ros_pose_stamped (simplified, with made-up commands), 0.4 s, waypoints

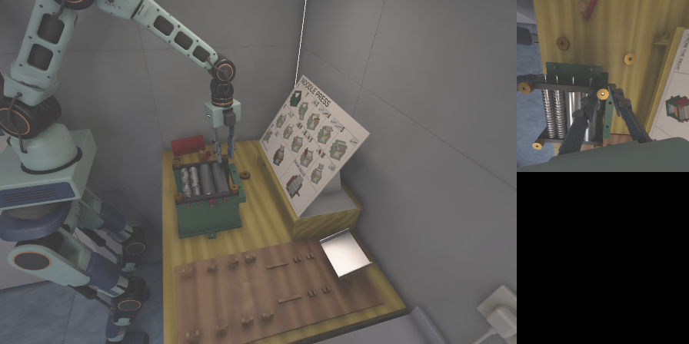R 525 -22 175, 0 0 -100, 94 33 0, 33. Base. Camera 403 -780 700, 24 75 -62, 96 -28 4
pose: {position: {x: 0.5248, y: -0.0221, z: 0.1746}, orientation: {x: 0.578, y: 0.816, z: -0.001, w: 0.002}}
gripper: {position: 0.0335}
base: {forward: 0.0000, left: 0.0000, turn_left: 0.000}

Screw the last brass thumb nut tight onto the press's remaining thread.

pose: {position: {x: 0.5242, y: -0.0217, z: 0.1744}, orientation: {x: 0.670, y: 0.742, z: 0.001, w: -0.002}}
gripper: {position: 0.0125}
base: {forward: 0.0000, left: 0.0004, turn_left: 0.000}
